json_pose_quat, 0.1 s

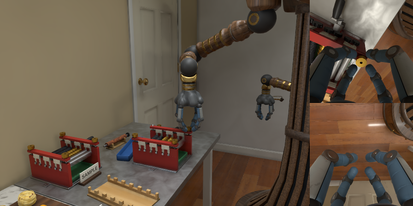R 421 -357 725, 0 -1 -100, 32 95 -1, 31, tips 0 -25 178, 26 0 179, 0 26 178, -26 0 179. L 205 579 908, 0 0 -100, 19 -98 0, 37, tips 0 28 178, 28 0 178, 0 -28 178, -28 0 179. Base. Camera -685 1362 1309, 81 -54 -23, -56 -83 -3
{"right": {"position": [0.421, -0.357, 0.725], "rotation": [0.001, 0.163, 0.987, -0.003], "gripper": 0.031, "thumb": [0.000, -0.025, 0.178], "index": [0.026, 0.000, 0.179], "middle": [0.000, 0.026, 0.178], "ring": [-0.026, 0.000, 0.179]}, "left": {"position": [0.205, 0.579, 0.908], "rotation": [0.001, 0.995, 0.097, 0.000], "gripper": 0.037, "thumb": [0.000, 0.028, 0.178], "index": [0.028, 0.000, 0.178], "middle": [0.000, -0.028, 0.178], "ring": [-0.028, 0.000, 0.179]}, "base": [0.000, 0.000, 0.000]}

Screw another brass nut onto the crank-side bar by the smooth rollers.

{"right": {"thumb": [0.000, -0.026, 0.178], "index": [0.027, 0.000, 0.179], "middle": [0.000, 0.025, 0.178]}, "left": {"position": [0.205, 0.579, 0.909], "rotation": [0.001, 0.960, 0.280, 0.000], "gripper": 0.036, "middle": [0.000, -0.027, 0.179]}}
